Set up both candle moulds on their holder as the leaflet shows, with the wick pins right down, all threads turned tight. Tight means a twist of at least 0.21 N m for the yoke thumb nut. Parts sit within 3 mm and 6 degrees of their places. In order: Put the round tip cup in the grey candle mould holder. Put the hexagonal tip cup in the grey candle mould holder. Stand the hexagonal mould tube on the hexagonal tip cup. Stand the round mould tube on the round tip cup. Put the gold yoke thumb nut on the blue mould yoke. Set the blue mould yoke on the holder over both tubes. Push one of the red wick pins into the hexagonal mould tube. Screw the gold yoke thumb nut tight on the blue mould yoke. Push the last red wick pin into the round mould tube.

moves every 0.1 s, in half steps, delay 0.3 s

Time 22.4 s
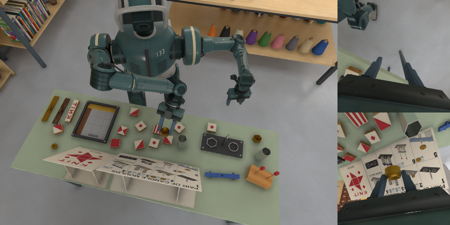C563 R496727338473574438592500461041e442657364 L592766399499600500599501511062e595723473

B513539518
B513539518
B513539518
B513539518
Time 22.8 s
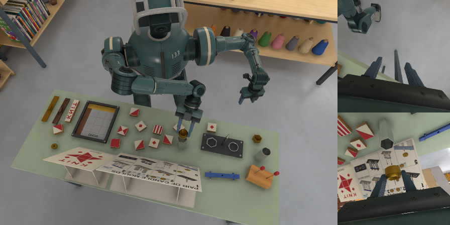C563 R517727336476574437594501465041e462657360 L610766401499600500599501515062e610723475

B512538518
B512537517
B512536516
B511534515
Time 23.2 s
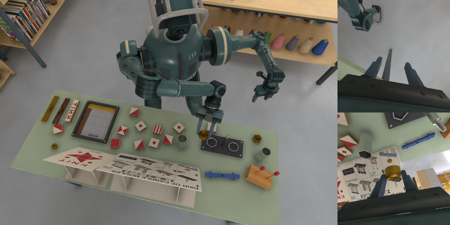C563 R540727335480574435596501471041e484657355 L630766405499600500598501521062e625723479

B510531514
B509527513
B509524512
B508522510
